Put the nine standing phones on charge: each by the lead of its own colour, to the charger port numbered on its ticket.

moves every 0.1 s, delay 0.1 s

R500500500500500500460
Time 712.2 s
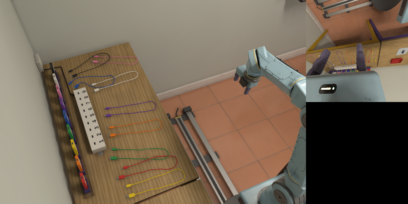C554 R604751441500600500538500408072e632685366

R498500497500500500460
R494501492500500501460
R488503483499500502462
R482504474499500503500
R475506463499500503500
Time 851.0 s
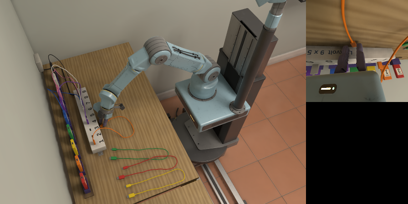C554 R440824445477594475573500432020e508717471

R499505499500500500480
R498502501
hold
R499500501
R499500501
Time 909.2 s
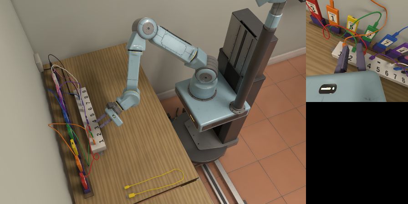C554 R439792427424527441437448558020e495721513

R519488468529482515500
R518492468528483515500
R519495467528482515500
R519498468528482515500
R519500468527482515500
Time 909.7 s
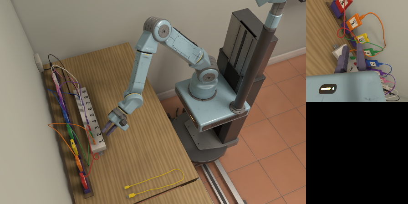C554 R449786409436540435448415499020e509707493

R519501467526481515500
R520503467526481515500
R519505469525481514500
R518506470524482513500
R517507471523483512500
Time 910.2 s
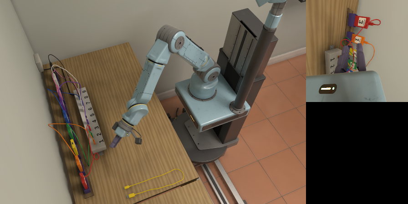C554 R459787392445556437483419443020e523704473

R518509471523484511500
R517511473523485509500
R517513473524485508500
R518516472526486506500
R519521471528488503500
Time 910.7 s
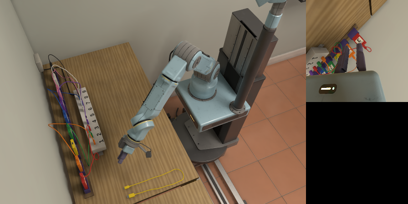C554 R469792376451571450520453414020e539708451

R518526473527492498500
R515529478524497494500
R512529484519502492500
R510526489514505491500
R506518495508506492500
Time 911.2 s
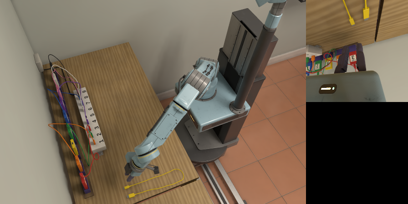C554 R477806363460590482530494405020e546726429

R503511498504505495500
R502504499
R501502500
R500501500500500499500
hold
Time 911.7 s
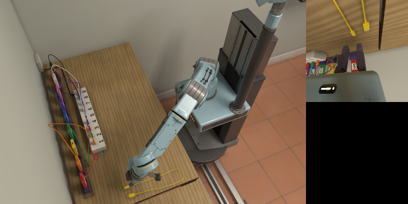C554 R479812361466594492524500403020e544733425

hold
R499503501500499500500
R497507501500498500500
R496514500500496500500
R495519500500494500500
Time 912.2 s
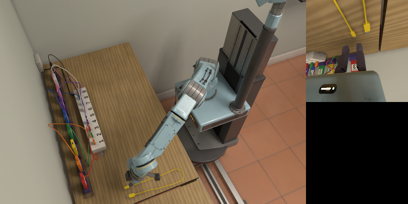C554 R479813362467594492525500403020e543734425

R494521500500494500500
R494521500500495500500
R495518499500497500500
R496514499500498500500
R497509499
